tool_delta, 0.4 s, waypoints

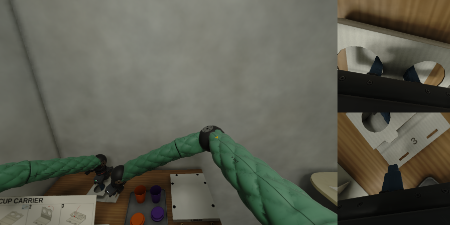R -327 709 574, -36 90 23, 52 -1 86, 0. L -443 771 675, 0 100 0, 8 0 100, 35. Base. Camera 1565, 0 32 95, 100 0 0

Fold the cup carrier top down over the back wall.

R540484486499526506501 L501499503500500500485 B500500500
